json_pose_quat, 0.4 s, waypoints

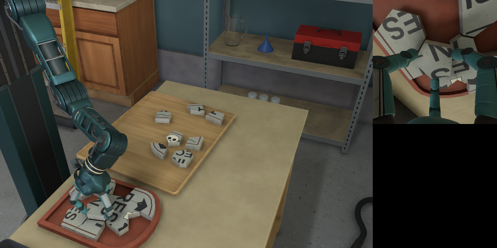R 490 -284 59, 0 0 -100, 76 65 0, 64, tips 0 -41 152, 35 20 152, -35 20 152. Base. Camera 1062 -829 899, -36 72 -59, 90 44 -2
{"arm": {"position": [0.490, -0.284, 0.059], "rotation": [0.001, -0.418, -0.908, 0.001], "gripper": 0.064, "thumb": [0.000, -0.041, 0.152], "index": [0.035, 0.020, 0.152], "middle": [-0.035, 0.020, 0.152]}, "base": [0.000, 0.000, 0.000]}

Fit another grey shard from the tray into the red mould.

{"arm": {"position": [0.490, -0.284, 0.046], "gripper": 0.050, "thumb": [0.000, -0.030, 0.150], "index": [0.025, 0.010, 0.149], "middle": [-0.025, 0.009, 0.149]}}
